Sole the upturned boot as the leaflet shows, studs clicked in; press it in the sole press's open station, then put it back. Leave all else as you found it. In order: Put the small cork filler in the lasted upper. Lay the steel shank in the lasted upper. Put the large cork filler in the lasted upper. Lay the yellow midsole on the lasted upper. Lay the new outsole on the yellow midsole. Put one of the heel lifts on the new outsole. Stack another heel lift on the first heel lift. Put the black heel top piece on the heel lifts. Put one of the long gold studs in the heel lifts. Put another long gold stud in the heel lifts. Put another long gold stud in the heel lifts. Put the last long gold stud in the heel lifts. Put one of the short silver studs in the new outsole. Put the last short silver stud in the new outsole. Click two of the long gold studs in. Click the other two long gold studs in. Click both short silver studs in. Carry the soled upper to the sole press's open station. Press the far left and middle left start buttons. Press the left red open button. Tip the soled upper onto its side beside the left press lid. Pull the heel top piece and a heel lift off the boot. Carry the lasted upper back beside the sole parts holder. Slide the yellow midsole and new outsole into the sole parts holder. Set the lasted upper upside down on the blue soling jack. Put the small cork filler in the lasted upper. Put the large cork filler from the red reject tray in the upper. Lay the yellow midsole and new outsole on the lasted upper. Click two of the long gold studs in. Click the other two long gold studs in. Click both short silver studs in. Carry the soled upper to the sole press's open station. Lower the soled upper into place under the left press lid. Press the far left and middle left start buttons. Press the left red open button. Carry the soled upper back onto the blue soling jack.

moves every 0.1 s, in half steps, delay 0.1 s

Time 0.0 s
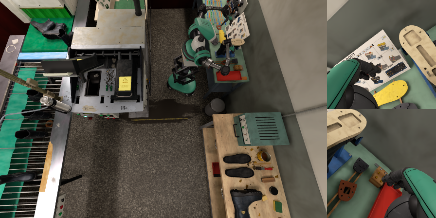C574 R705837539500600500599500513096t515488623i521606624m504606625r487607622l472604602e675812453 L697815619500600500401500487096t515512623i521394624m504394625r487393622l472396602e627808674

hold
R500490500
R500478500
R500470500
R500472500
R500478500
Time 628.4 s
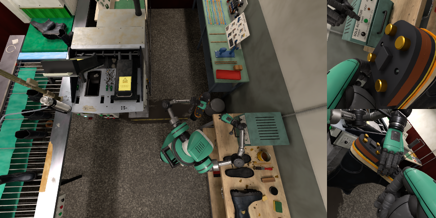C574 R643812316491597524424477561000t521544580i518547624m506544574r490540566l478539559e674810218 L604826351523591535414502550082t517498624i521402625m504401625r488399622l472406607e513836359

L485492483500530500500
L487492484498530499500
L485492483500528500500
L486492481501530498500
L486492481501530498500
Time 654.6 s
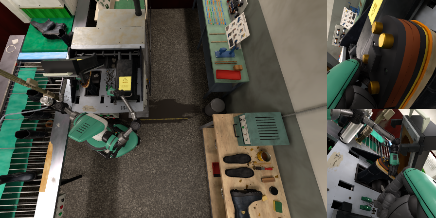C574 R368811374481597518405477523000t521544580i518547624m506544574r490540566l478539559e437810298 L257865452501588547401507490084t514504624i520406626m504406625r487407621l473408608e226836349

L507500498504502501500t503441491i501524501m500520498r501510501
L506498496504502501500
L504496495504502501500r501504501
L503494497506500502500r501507500
L503492497506500502500
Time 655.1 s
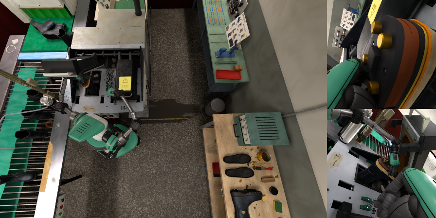C574 R368811374481597518405477523000t521544580i518547624m506544574r490540566l478539559e437810298 L258865452501587550401506491084t515504624i521405626m505405625r487409622l473408608e226836348

L503490497
L504486495506502500500
L501484496508500501500
L501484496508500501500
L499482497509500499500t499442491m498521498
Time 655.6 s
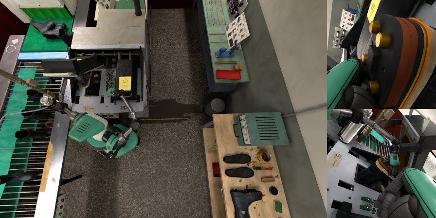C574 R368811374481597518405477523000t521544580i518547624m506544574r490540566l478539559e437810298 L258864453500586551400505492084t517504624i522405626m506405625r488409622l473408608e226835348

L499482497509500499500
L499484497
L499486497508498501500
L500484494510498502500
L499492491510500502500
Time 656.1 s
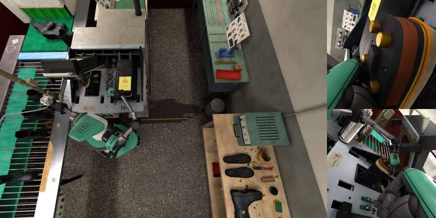C574 R368811374481597518405477523000t521544580i518547624m506544574r490540566l478539559e437810298 L258863453500583555400505492084t518504624i522405626m505405625r488410622l473408608e225835347

L501504492510502502500t497443491r501505500
L501514492509502504500
L502524490509500506500
L504534491508502507500t497443491r501507500
L503544493510502508500t502441490i499527500m499518498r500507500
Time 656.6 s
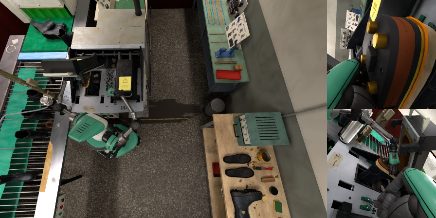C574 R368811374481597518405477523000t521544580i518547624m506544574r490540566l478539559e437810298 L257862452500580559401506492084t517504624i521405626m505405625r488409622l473408608e224834344

L505554493511502511500
hold
L508556497510504513500
R500502506 L500498504502500501500
hold
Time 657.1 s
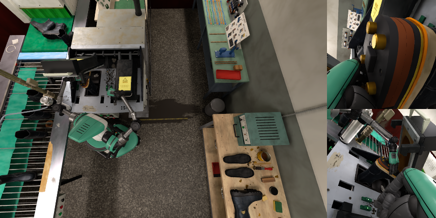C574 R368811373481596518405477523000t521544580i518547624m506544574r490540566l478539559e437810298 L257863451501580560401507492084t515503624i519405626m505404625r487409621l473408608e223834343

Lr501506500
hold
hold
L502492494
Lt499442490i499527501
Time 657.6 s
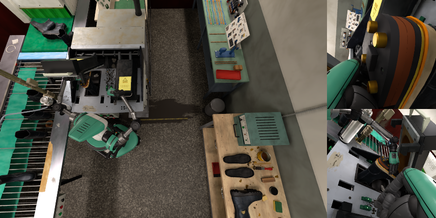C574 R368811374481597518405477523000t521544580i518547624m506544574r490540566l478539559e438810298 L257863452501581558401507492084t518503624i521405626m506404625r488409622l473408608e224834343

hold
L501490498
L501484496
L501480498
L500478500
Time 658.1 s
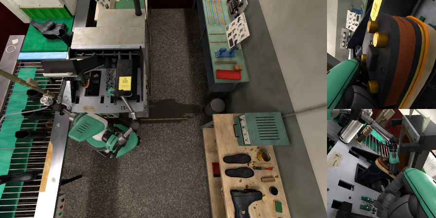C574 R368812374481597518405477523000t521544580i518547624m506544574r490540566l478539559e438811298 L257863452501581558401507492084t519503624i522404626m506404625r488409622l473408608e224834343

L498480499507500503500
L497482497t497442490i498528501m499519498
L495484496506502502500
L495484496
L497486497503502503500
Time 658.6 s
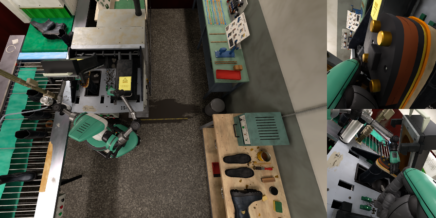C574 R368812374481597518405477523000t521544580i518547624m506544574r490540566l478539559e438810298 L256861453500579561400506493084t519503625i521404626m506404625r487409621l473408608e223834343

L497486497
L497486497502502505500t495442490i499529501r501505500
L497484497503502503500
L500484496
L500484496502502501500
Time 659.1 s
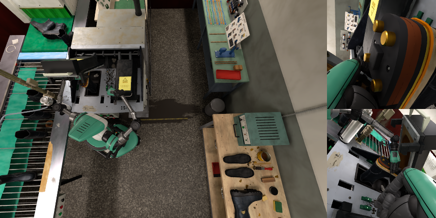C574 R368812374481597518405477523000t521544580i518547624m506544574r490540566l478539559e438810298 L255860453499578562400503495084t518503625i521404626m506404625r487409621l473408608e224834344

L498486495501502503500r502507500
L497486497501502503500
L498486495501502503500
hold
hold
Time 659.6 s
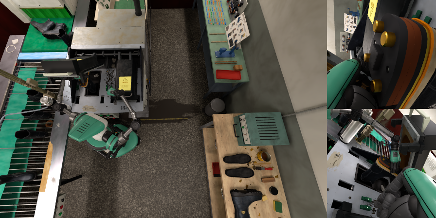C574 R368812374481597518405477523000t521544580i518547624m506544574r490540566l478539559e438810298 L254859454499577563400502496084t518503625i522404626m506404625r488409621l473408608e224834344

hold
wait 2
L500486494
L500484494
Lt495442490i498528500
hold
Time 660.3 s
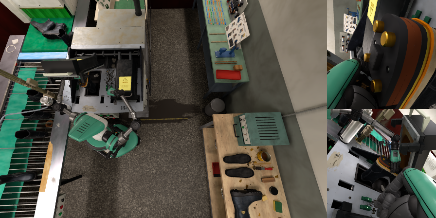C574 R368812374481597518405477523000t521544580i518547624m506544574r490540566l478539559e438810298 L254859454499577563400501496084t518503625i522404626m506404625r488409621l473408608e224834344

hold
hold
L504504491498500499500
L504520489496502499500
L504530489496502499500
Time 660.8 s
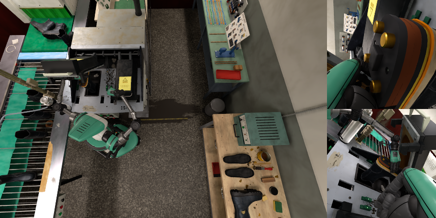C574 R368812374481597518405477523000t521544580i518547624m506544574r490540566l478539559e438810298 L254861454499578563400502496083t516503624i522405626m506404625r488408621l473408608e224834344

L502526490496502499500
L502526490t498443490r501509500
L504528489498502499500
L504534491498502499500
L503540493498502499500
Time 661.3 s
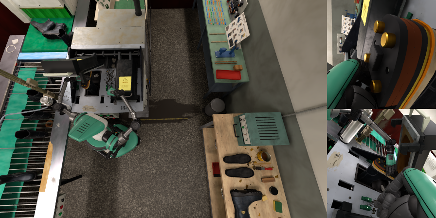C574 R368812374481597518405477523000t521544580i518547624m506544574r490540566l478539559e438811298 L255872453501579561400503498083t516503624i521405626m506404625r488408621l473408608e224834344

L502544494498502499500
L502544494
L502546494498502499500
L502544494500504500500t499443490i497528500
L502540494
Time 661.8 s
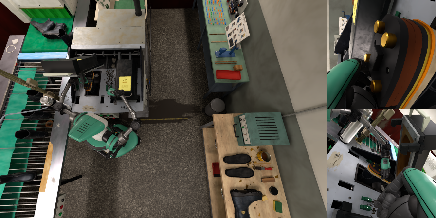C574 R368812374481597518405477523000t521544580i518547624m506544574r490540566l478539559e438811298 L255886453503580560400504500083t516503624i521405626m506404625r488408621l473408608e224836345

L500534494
L500532494
L500530494499502502500
L500526494
L503522493r502507500
